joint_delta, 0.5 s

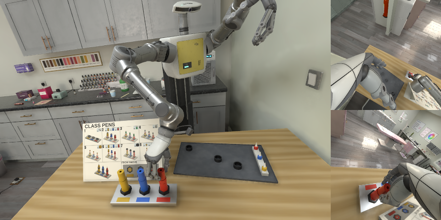R joints 74 69 -101 74 -117 65 -70, 641 -545 114, 0 0 -100, 27 -96 0, 28, tips 15 28 134, 26 73 135, 6 73 135, -11 45 66. L joints 112 2 -31 30 71 -100 80, 694 -204 586, -43 -54 -73, -79 -17 59, 104, tips 9 10 133, 25 -112 135, 6 -113 135, -11 -113 131. Torso joints 892. Base. Camera 1109 -708 593, -83 38 -40, 46 88 -12

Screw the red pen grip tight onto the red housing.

R494600442547537111026499t500500500i500500500m500500500r500499504 L500500500498500501498500 B500500500
